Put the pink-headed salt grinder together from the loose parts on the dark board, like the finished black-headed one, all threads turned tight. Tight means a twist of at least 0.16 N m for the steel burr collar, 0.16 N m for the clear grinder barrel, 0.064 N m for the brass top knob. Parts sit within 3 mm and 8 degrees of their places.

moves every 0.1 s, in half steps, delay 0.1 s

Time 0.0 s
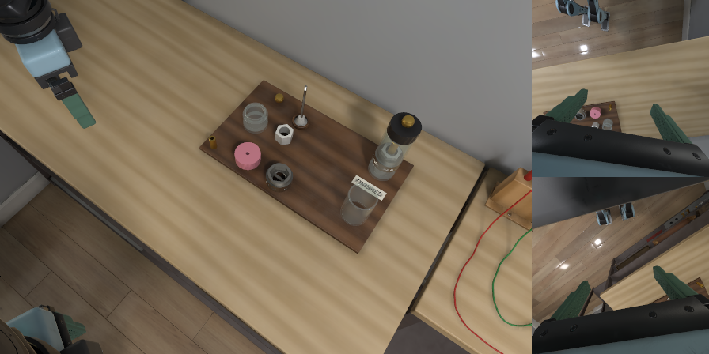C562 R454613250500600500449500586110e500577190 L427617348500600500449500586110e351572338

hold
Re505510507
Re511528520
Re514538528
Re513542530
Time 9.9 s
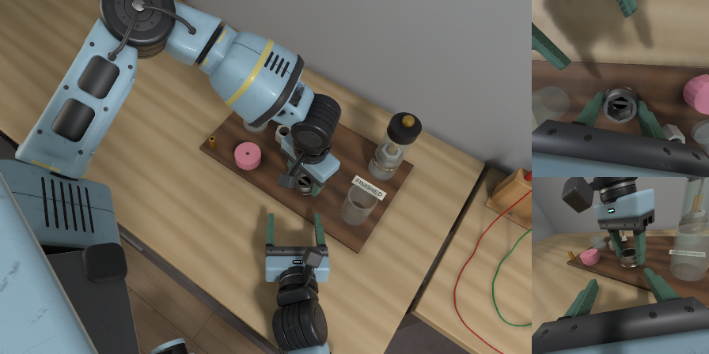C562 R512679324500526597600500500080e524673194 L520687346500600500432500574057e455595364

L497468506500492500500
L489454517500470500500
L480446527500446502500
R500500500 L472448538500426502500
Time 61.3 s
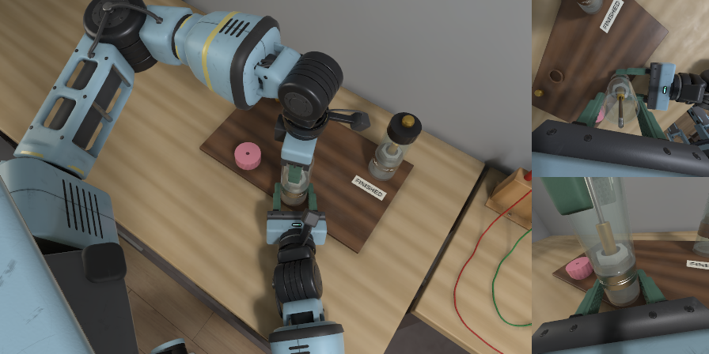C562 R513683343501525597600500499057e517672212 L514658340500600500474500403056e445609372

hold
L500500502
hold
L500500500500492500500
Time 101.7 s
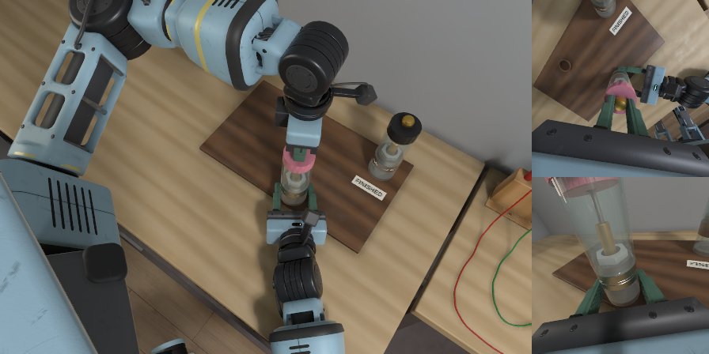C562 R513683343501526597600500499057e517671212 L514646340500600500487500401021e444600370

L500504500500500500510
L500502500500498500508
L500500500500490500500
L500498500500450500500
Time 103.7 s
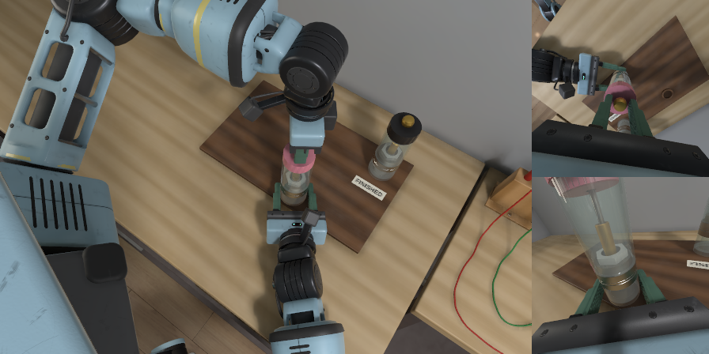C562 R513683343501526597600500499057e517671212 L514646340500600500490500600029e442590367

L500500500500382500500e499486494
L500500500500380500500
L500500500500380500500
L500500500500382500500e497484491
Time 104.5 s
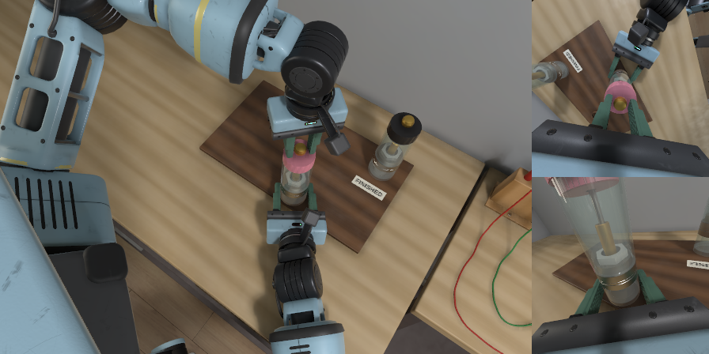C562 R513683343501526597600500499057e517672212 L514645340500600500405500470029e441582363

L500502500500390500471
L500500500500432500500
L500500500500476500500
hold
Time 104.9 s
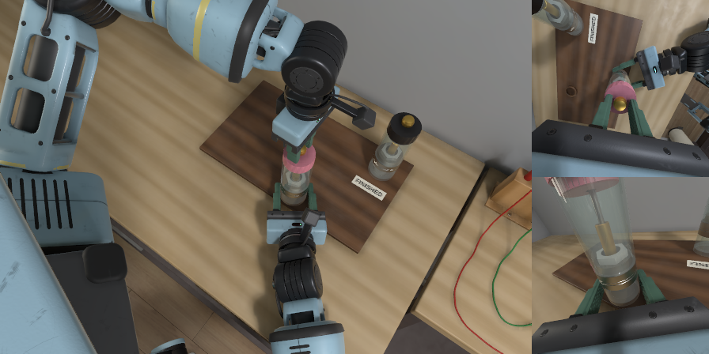C562 R513683343501526597600500499057e517671212 L514645340500600500441500419029e441578360

hold
hold
hold
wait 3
L500502500500548500500
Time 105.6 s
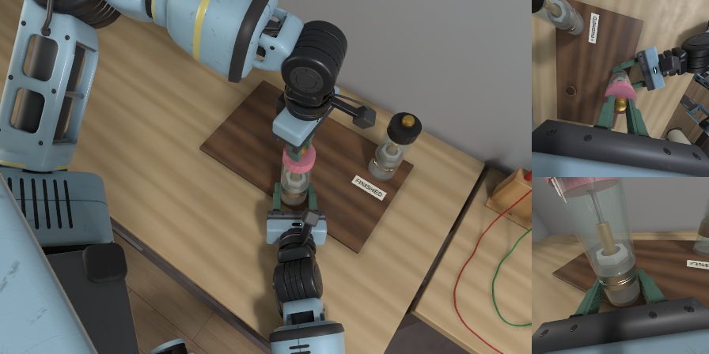C562 R513683343501526597600500499057e517671212 L514645340500600500441500419021e441578360

L500504500500598500500
L500504500500618500500e501530518
L500504500500618500500
L500504502500618500500
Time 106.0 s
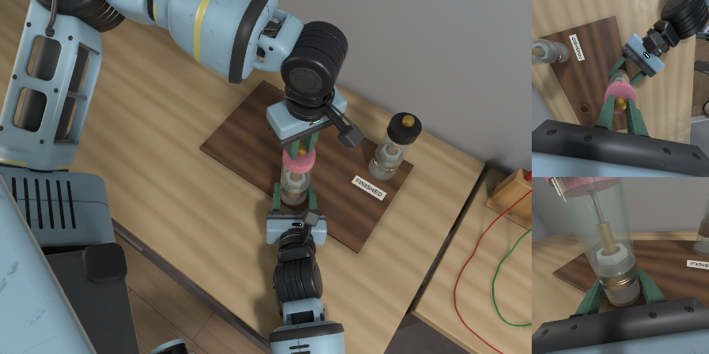C562 R513683343501526597600500499057e517671212 L514646340500600500406500465021e441582363

L500504500500620500500
L500504500500618500500
L500504500500618500500e502524512
L498504500500618500500
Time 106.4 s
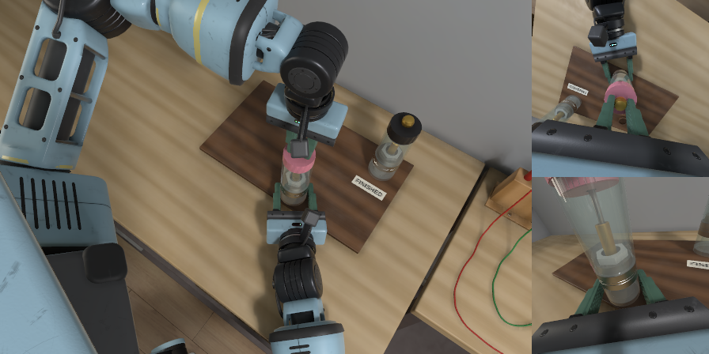C562 R513683343501526597600500499057e517671212 L514646340500600500414500550020e441586365

L500504500500618500500
L500504500500618502500
L500504500500620502500e503520509
L500504500500620500500
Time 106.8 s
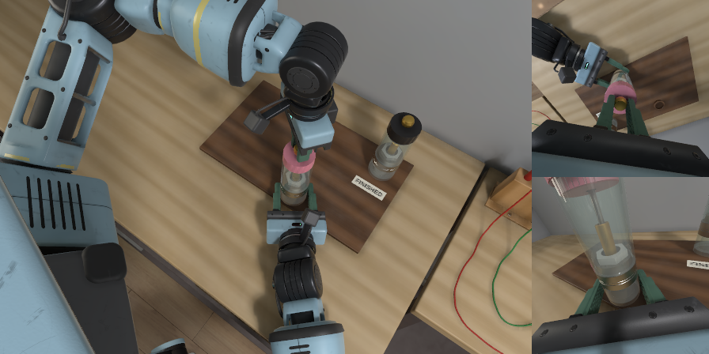C562 R513683343501526597600500499057e517671212 L514646340500600500484500599020e442589367

L498504500500620500500
L500504500500618500500
L500504502500618500500e503518507
L500504502500618500500
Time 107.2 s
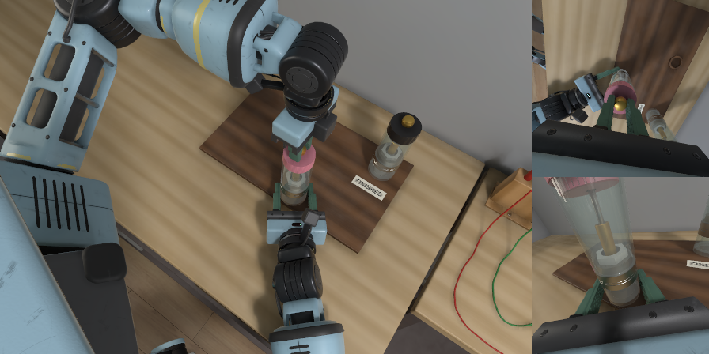C562 R513683343501526597600500499057e517671212 L514646340501600500567500574020e442592368

L500504500500620500500
L500504500502620500500e503516505
L500504500502618500500
L500504500500618500500
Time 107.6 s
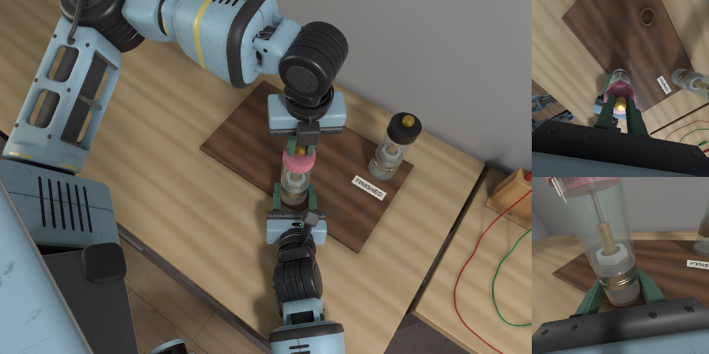C562 R513683343501526597600500499057e517671212 L514646340501600500600499494020e443596369

L500504500500620500500
L500504500500620500500e503516505
L500504500500618500500
L500504500500618500500
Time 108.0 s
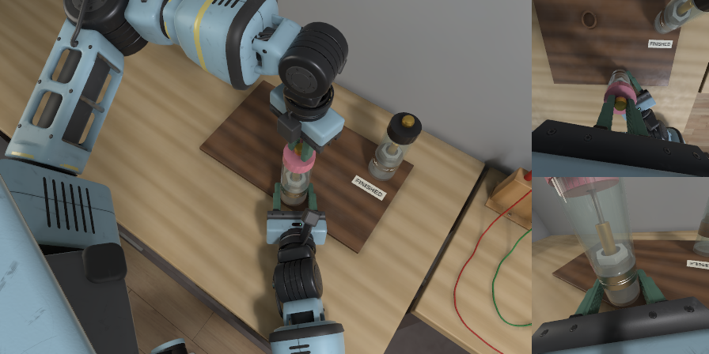C562 R513683343501526597600500499057e517671212 L514646340501600500550500413020e443599370

L500504500500612500500e504512503
L500504500500570500500
L500504502500526502500
hold
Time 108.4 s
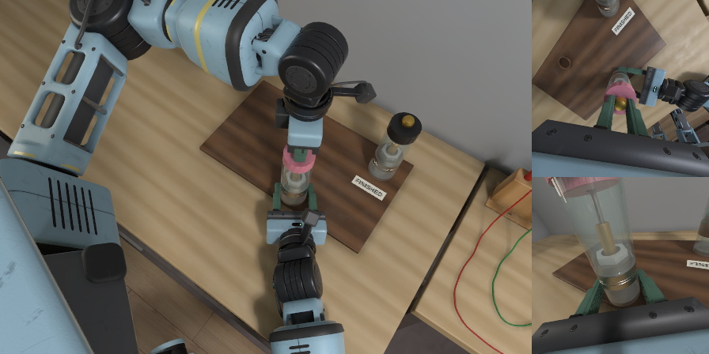C562 R513683343501526597600500499057e517671212 L514646340501600500489500401020e444600370

L500504500
L500504500500500500510
L500502500500500500509
L500498500500492500500
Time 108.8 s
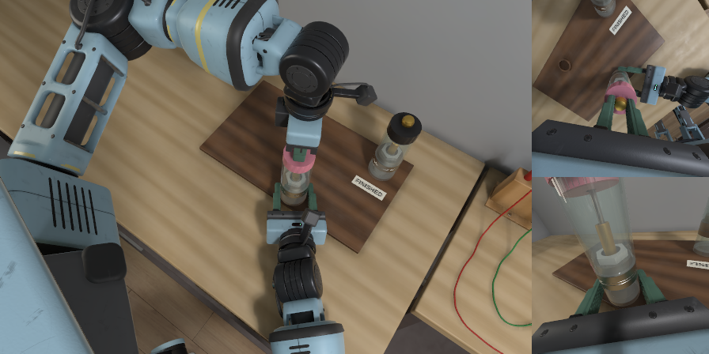C562 R513683343501526597600500499057e517671212 L514646340500600500487500401026e444600370

L500496498502452500500
L500498498502408500500
L500500500500388500500e498492498
L500500502500384500500
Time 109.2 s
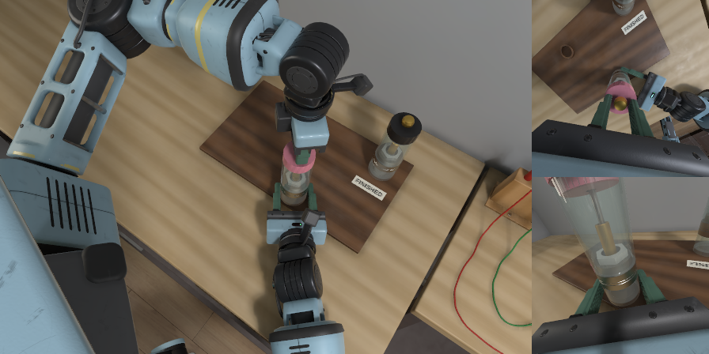C562 R513683343501526597600500499057e517671212 L514646340500600500521500402030e444599370

L500502500500384500500e496494499
L500500500500384500500
L500500500500384500500
L500500500500384500500e496490497
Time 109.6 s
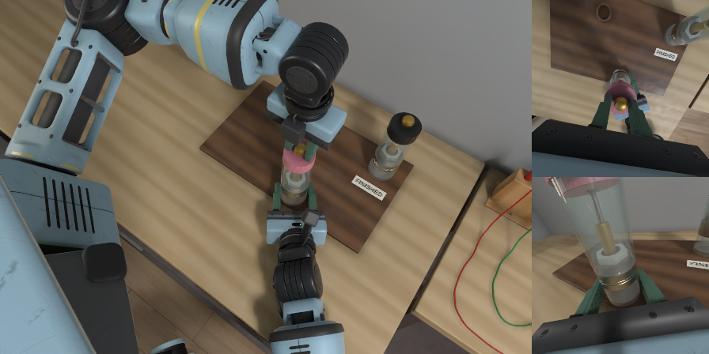C562 R513683343501526597600500499057e517671212 L514646340500600500588500453029e443597369

L500498500500384500500
L500496500500386500500
L500494500500386500500e499488496
L500496500500386500500
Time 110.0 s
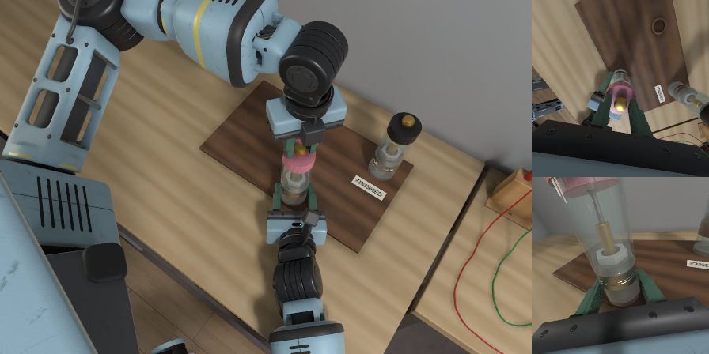C562 R513683343501526597600500499057e517671212 L514645340500600500593500537029e442594368

L500496500500386500500
L500494500500384500500e501486494
L500494500500384500500
L500496500500384502500
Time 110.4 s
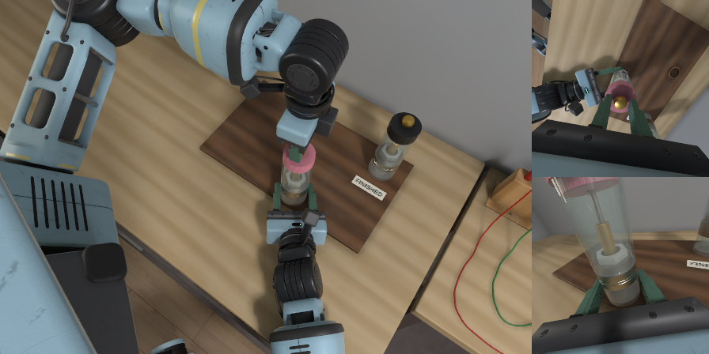C562 R513683343501526597600500499057e517671212 L514644340500600500522500598029e442590367

L500494500500386500500
L500494500500386500500e497486493
L500496500500384500500
L500496500500392500500
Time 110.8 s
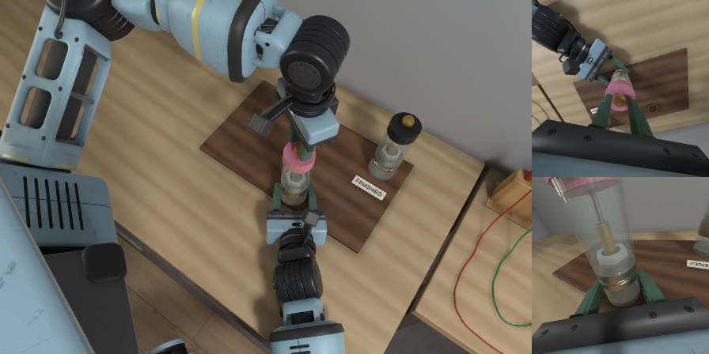C562 R513683343501526597600500499057e517671212 L514643340500600500450500587029e441587366

L502496500500432500500
hold
L500502500500496500500
hold
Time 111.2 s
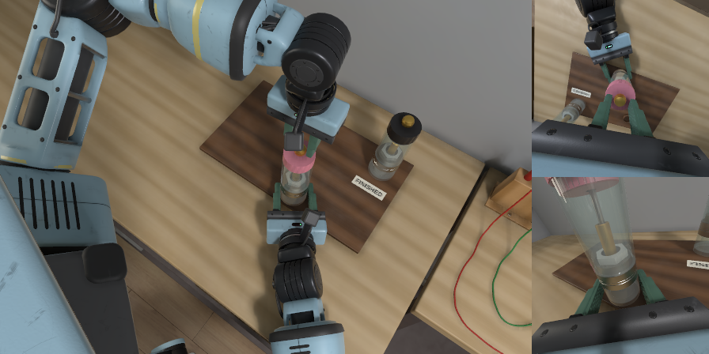C562 R513683343501526597600500499057e517671212 L514643340500600500413500550029e441584364

hold
L500500500500502500494
hold
L500500502500500500494
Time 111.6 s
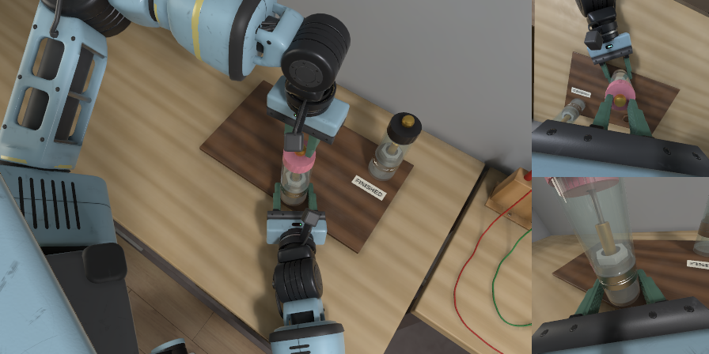C562 R513683343501526597600500499057e517671212 L514643340500600500414500550023e441584364

L500502502
L500506500
hold
L500508500
hold
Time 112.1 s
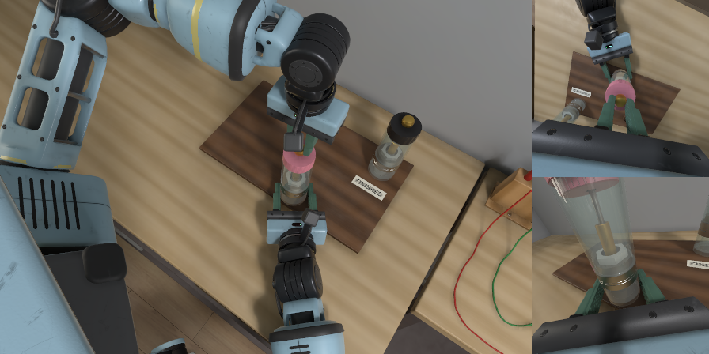C562 R513683343501526597600500499057e517671212 L514643340500600500413500550019e441584364

L500508500500500500494
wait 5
L500508500500518500500
L500512500500550500500
L498516502500572502500
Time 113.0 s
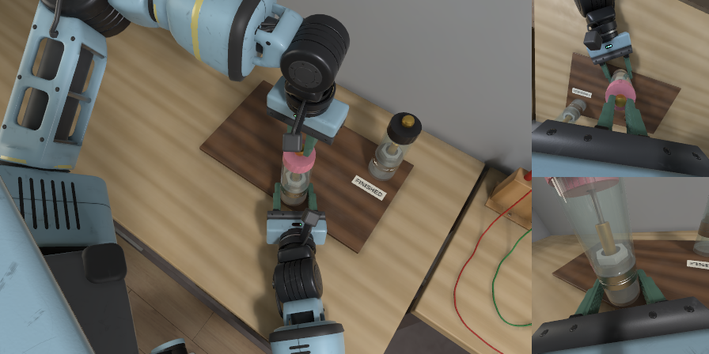C562 R513683343501526597600500499057e517671212 L514643340501600500419500558019e441585365

L498518502500580502500
L500518502500580502500
L500518502500580502500
L500518500500582502500
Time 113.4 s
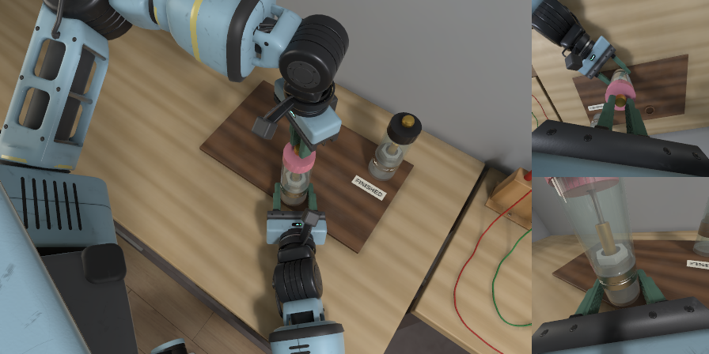C562 R513683343501526597600500499057e517671212 L514643340501600500458500591019e441587366

L500518500500582502500
L498518502500580502500
L498518502500580502500
L500518502500582502500
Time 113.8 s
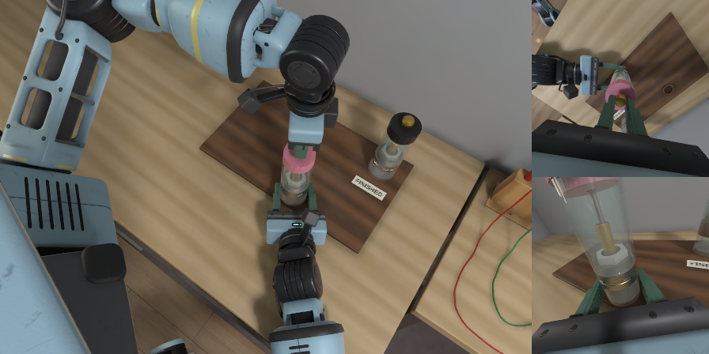C562 R513683343501526597600500499057e517671212 L514643340501600500523500597019e442589367

L500520502500582502500
L500518502500582502500
L498518500500580502500
L500518500500580502500
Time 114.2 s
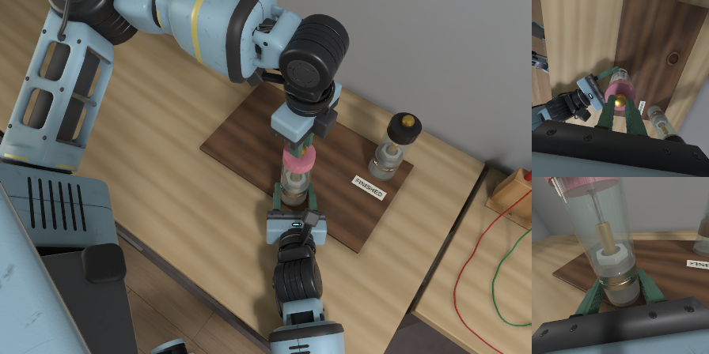C562 R513683343501526597600500499057e517671212 L514643340501600500569499572019e442590367

L500520502500582502500
L500518502500580502500
L498518502500582500500
L500520502500580500500
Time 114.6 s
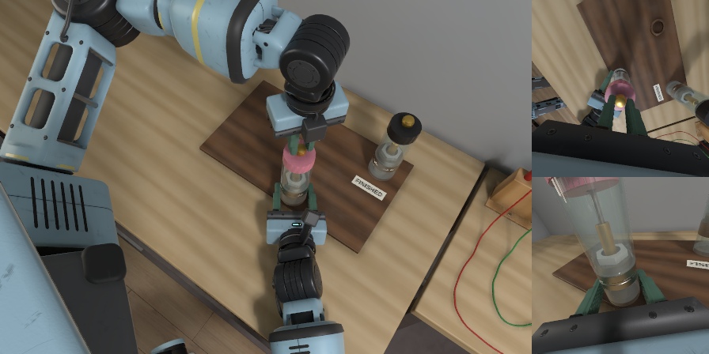C562 R513683343501526597600500499057e517671212 L514643340501600500599499514019e442592368

L500520502500582502500
L500518500500582502500
L500518500500582502500
L498518502500580502500
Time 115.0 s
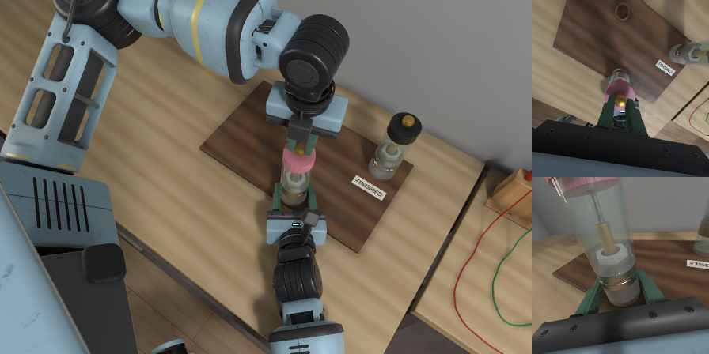C562 R513683343501526597600500499057e517671212 L515643340501600500592499462019e442593368

L498520502500580502500
L500518500500582500500
L500518500500564500500
L500518502500532502500
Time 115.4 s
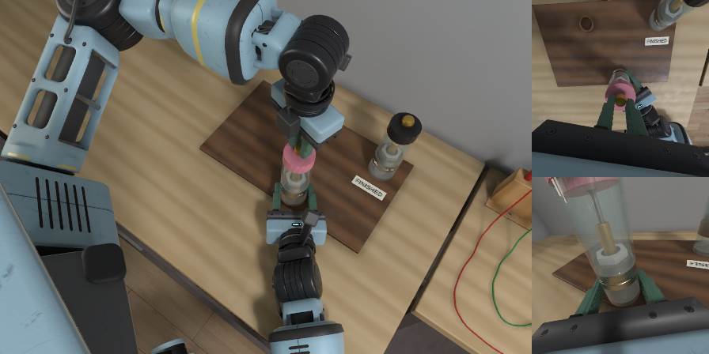C562 R513683343501526597600500499057e517671212 L514643340501600500555499417019e442594369

hold
hold
L500510500500502502521
R500500500500500500523 L500500500500502502531
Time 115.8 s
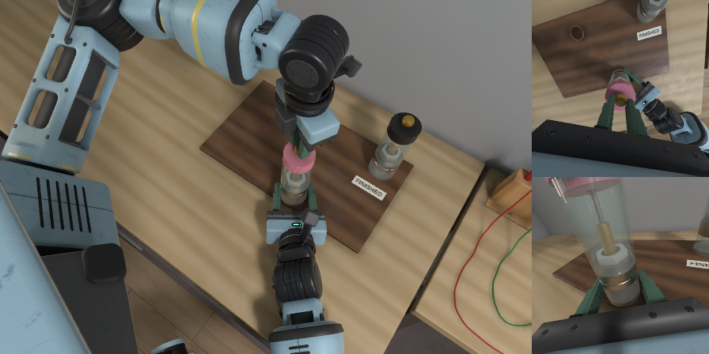C562 R513683343501526597600500499057e517671212 L514643340501600500544500410019e443594369

L500488500500500500500
L498470500
L494450497
R501500496 L489434494e497482493
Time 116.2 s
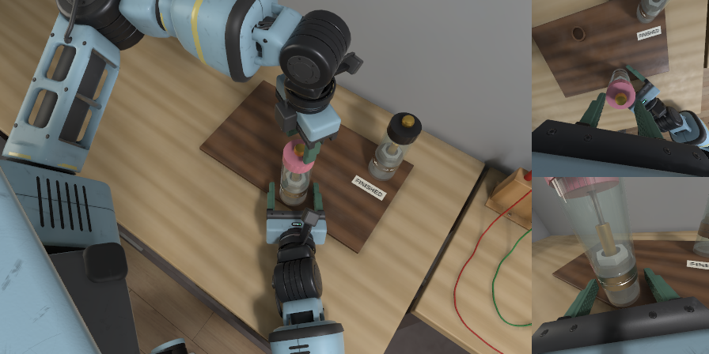C562 R513682343501526597600500499080e517672212 L514641340500600500543500410050e442593368

R501496482 L474436486
R502492462 L461446480
R500484433 L462464482
R500478413 L474480488
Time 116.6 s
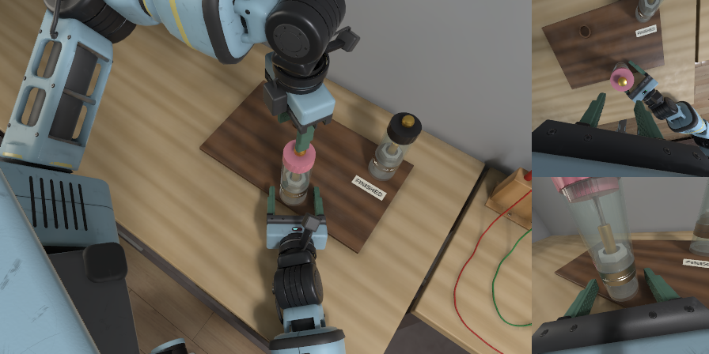C562 R513681339501526597600500499080e518673208 L509627338501600500543499410050e439589367

R502480423e525506429 L487492492
R500488447e520498452 L496498497
R500492476e510498477
Re501500494
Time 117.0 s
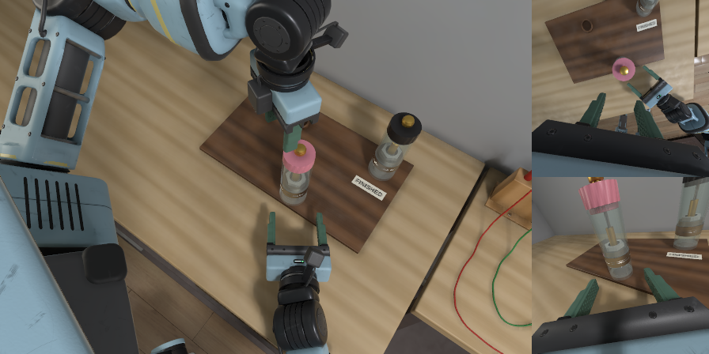C562 R513677323501525597600500498080e522675194 L505624336500600500543500410050e437588368

hold
hold
hold
hold
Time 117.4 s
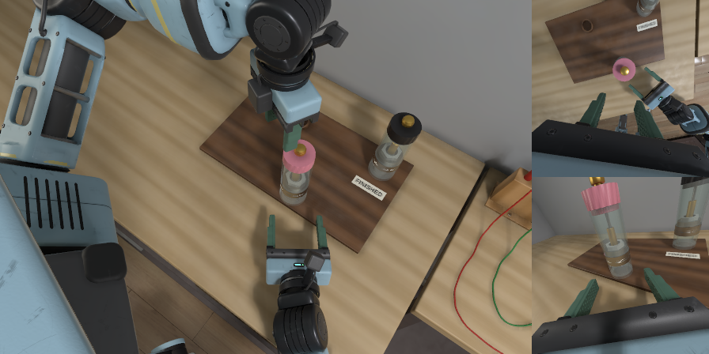C562 R513677322501526597600500499080e522675193 L505625336500600500543500410050e437588368

hold
hold
hold
hold
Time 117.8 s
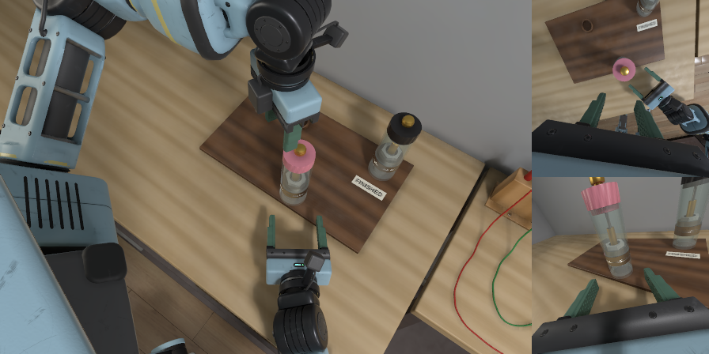C562 R513677322501526597600500499080e522675193 L505625336500600500543500410050e437588368

hold
hold
hold
hold
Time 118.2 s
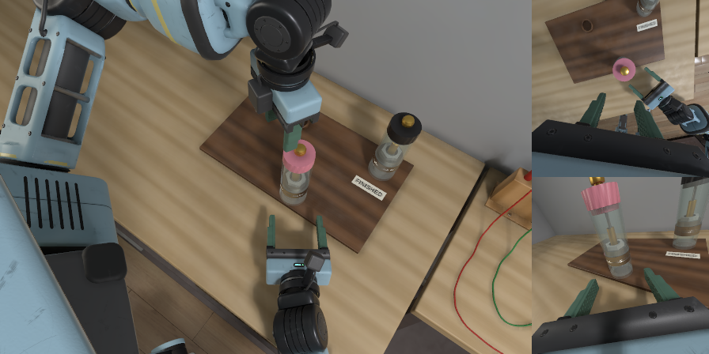C562 R513677322501526597600500499080e522675193 L505625336500600500543500410050e437588368

done
